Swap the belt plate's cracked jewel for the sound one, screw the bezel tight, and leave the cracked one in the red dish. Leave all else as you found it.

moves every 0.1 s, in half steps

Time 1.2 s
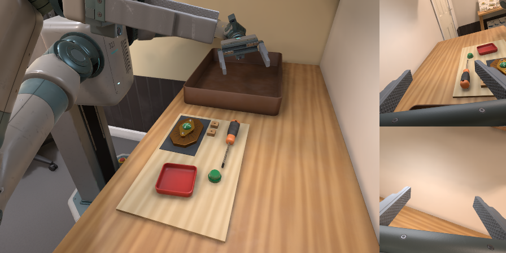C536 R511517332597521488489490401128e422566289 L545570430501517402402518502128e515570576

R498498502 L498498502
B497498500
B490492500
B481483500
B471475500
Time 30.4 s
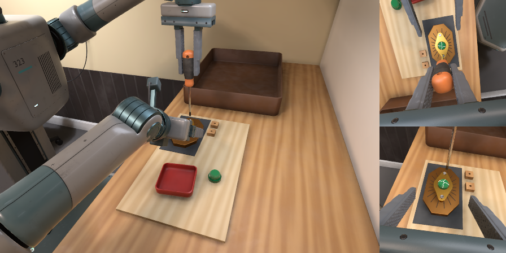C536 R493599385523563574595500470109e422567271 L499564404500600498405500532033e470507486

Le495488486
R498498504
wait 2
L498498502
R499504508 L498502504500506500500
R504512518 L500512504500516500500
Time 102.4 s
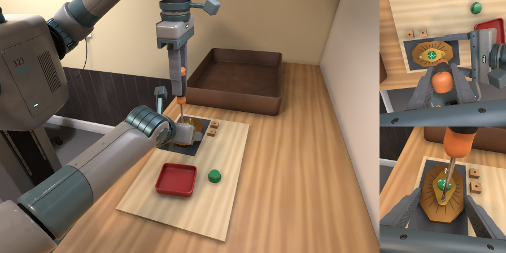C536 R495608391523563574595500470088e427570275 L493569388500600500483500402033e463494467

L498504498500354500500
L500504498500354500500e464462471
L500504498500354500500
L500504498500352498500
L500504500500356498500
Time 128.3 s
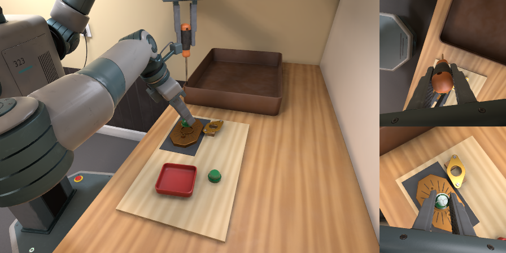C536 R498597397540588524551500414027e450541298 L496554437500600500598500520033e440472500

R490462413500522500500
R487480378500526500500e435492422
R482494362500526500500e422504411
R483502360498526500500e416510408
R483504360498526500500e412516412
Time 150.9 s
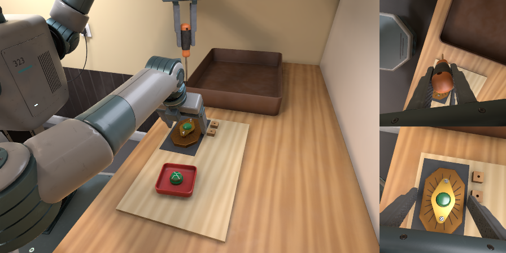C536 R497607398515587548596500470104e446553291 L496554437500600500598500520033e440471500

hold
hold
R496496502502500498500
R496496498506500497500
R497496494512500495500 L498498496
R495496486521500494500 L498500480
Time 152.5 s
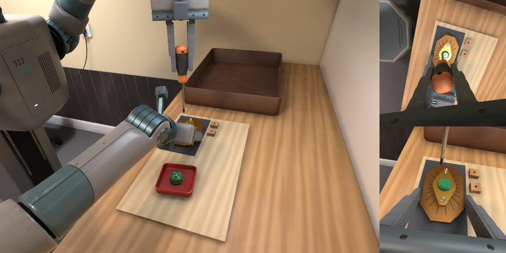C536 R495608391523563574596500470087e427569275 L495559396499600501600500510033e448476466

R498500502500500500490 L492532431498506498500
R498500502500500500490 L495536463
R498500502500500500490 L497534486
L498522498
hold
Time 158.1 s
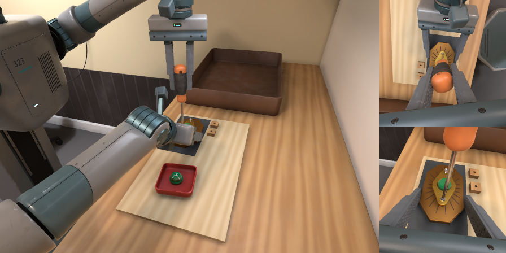C536 R495608391523563574595500470088e427569274 L494568388499600500400499494033e470506470

L494498501500356498500
L494498499500354500500e477460490
L494496499500354500500
L496496498500354500500
L496496498500356498500
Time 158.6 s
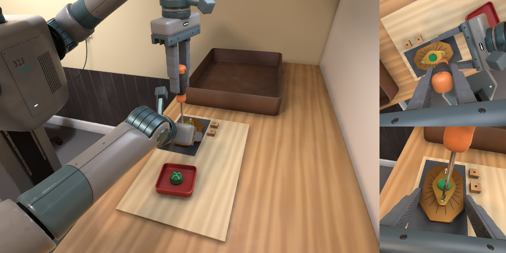C536 R495608391523563574595500470088e427569274 L493568388499600500455500411033e465498469

L498498498500356498500
L498498498500356498500
L500498498500356500500e468460473
L500496498500356500500
L502496500500356500500
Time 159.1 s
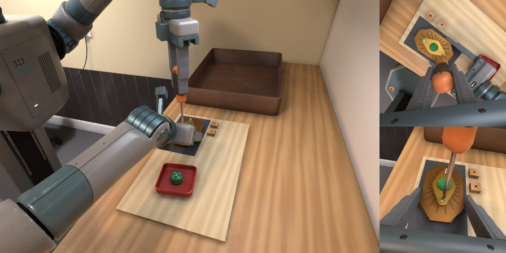C536 R495608391523563574596500470088e427569274 L493568387500600500555500416033e459489464

L502498500500354500500
L502498500500354500500
L502500500500362498500
L502506502500402498500
L500512502500454500500
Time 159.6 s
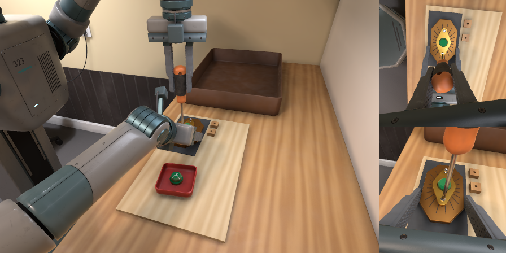C536 R495608391523563574595500470088e427569274 L494568387500600500600500499033e451482458

L498510502500526500500
L496508504500586500500
L496506504500624500500
L495504506498640502500
L495504506498646502500
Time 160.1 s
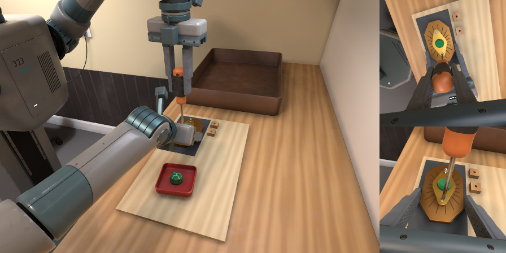C536 R495608391523563574595500470088e427569274 L493569387500600501586500450033e456486462

L495504506498646502500e540548528
L497504506500646500500
L497504506500646500500
L499504508498648502500
L499504508498648502500
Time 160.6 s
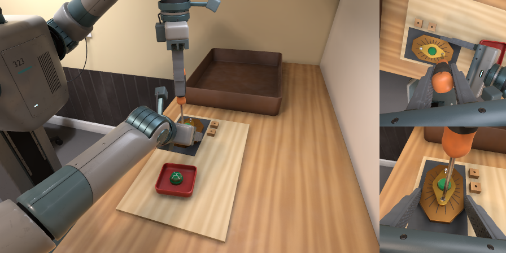C536 R495608391523563574595500470088e427569274 L493569387500600501500501400033e463495467

L501504508498648502500
L501504506500646500500e531548513
L501504506500646500500
L504504504500646500500
L504504504498648502500e524546506
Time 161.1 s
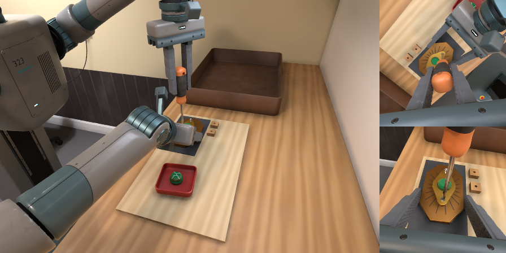C536 R495608391523563574595500470088e427569274 L493569388500600501413501450033e469504470

L504504504498648502500
L504504502498648502500
L504504502500646500500
L504504500500646500500
L502504500500646500500
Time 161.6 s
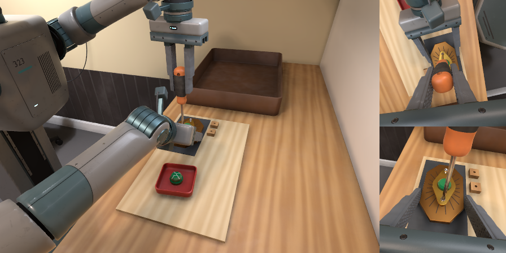C536 R495608391523563574595500470088e427569274 L494569388500600501413500550033e472511470

L502504498500646500500e515538493
L502504498498648500500
L500504498500648502500
L500504498498640502500
L500504500498600500500
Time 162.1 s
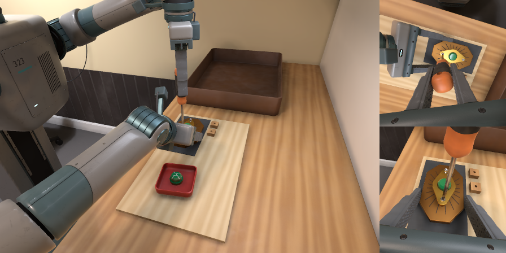C536 R495608391523563574595500470088e427569274 L495569388500600501499499600033e475518468

L500504500498556500500
hold
hold
hold
hold
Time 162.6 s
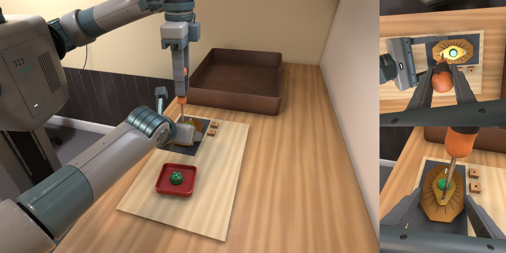C536 R495608391523563574595500470088e427569274 L495569387500600501523500597033e475519468

L498496502
L498488502500492500500
L500488504500454500500e494484499
L499488506498410500500e491474505
L497494508498376500500
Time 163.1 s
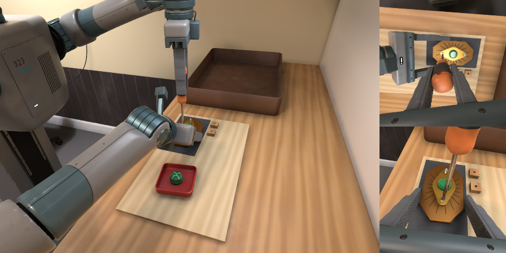C536 R495608391523563574595500470088e427569274 L495568387500600500501500600033e475517468

L497496508500362500500
L495498506500358500500
L495496506500356500500
L495496506500356500500
L495496506500354500500e486468503
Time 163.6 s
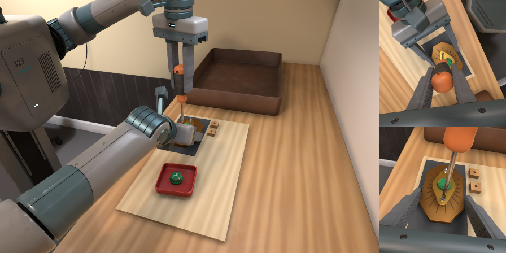C536 R495608391523563574595500470088e427569274 L495568388500600500416499554033e472511470

L494498503500354500500
L494498501500356498500
L494498501500356498500
L494498499500356498500e479462492
L494498499500356500500
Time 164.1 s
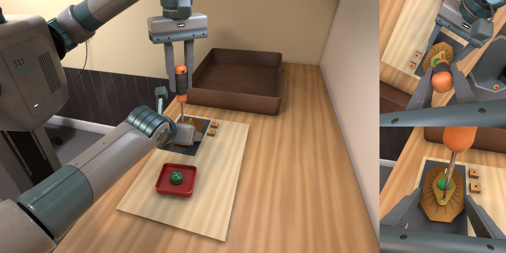C536 R495608391523563574595500470088e427569274 L494568388500600500411500454033e469504470

L494496499500356500500
L496496500498354500500
L496496498500354498500
L498498498500356498500e470458479
L498498498500356500500
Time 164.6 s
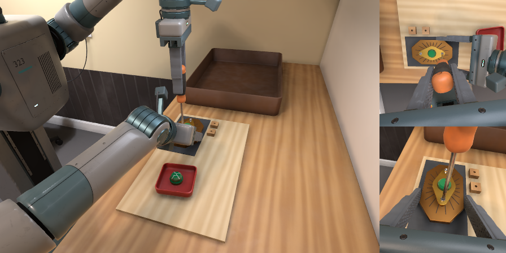C536 R495608391523563574596500470088e427569274 L493568388500600500495500400033e463495467

L500498498500356500500
L500496500500354500500
L502498500500356500500
L502498500500356498500
L502498500500356498500e461462462
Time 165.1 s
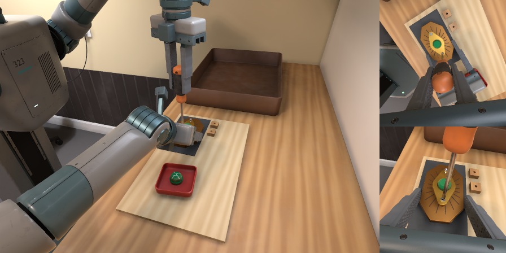C536 R495608391523563574596500470088e427569274 L494568387500600500584500446033e456486463

L502500500500362500500
L502506500500402500500
L500512502500454500500
L498510502500526500500
L496508504500584500500
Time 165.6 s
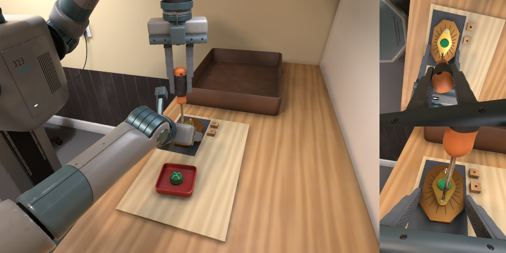C536 R495608391523563574595500470088e427569274 L494569387500600501600500500033e451482458

L496506504500624500500
L495504506498640502500
L495504506498646502500
L495504506498646502500
L497504506498648500500e540548524
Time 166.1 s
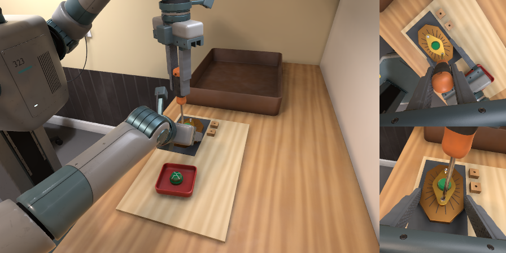C536 R495608391523563574595500470088e427569274 L493569387500600501559501419032e459490464

L497504508498648500500
L499504508498648502500
L499504508500646500500
L501504506500646502500
L501504506500646500500e529548513
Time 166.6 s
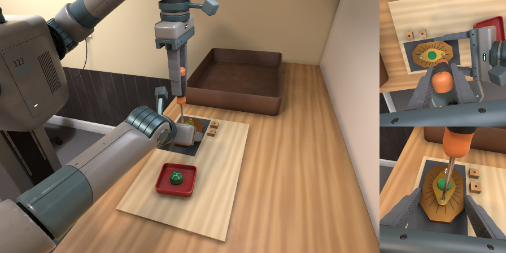C536 R495608391523563574595500470088e427569274 L493569388500600501459501409032e466499468

L503504506498648502500
L503504506498648500500
L504504504498648502500
L504504502500646500500e522544502
L504504502500646500500
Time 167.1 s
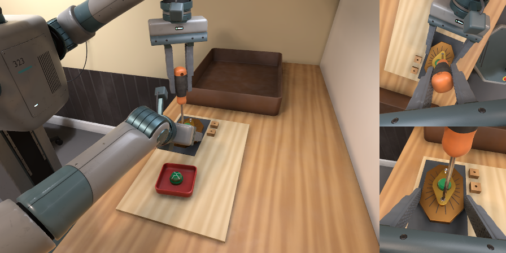C536 R495608391523563574595500470088e427569274 L494569388500600501401500489032e471507470

L504504502498648500500
L504504500498648502500
L504504500498648502500e516540495
L502504498500646500500
L500504498500646500500
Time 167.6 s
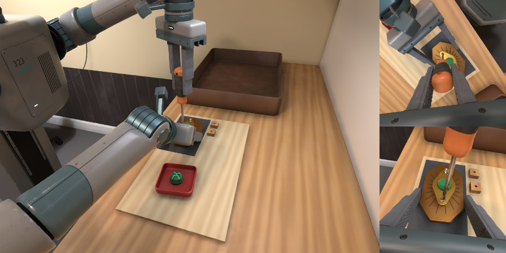C536 R495608391523563574595500470088e427569274 L495569388500600500441500581032e474514469

L500504498500646500500
L500504498498640500500
L500504500498602502500
hold
hold
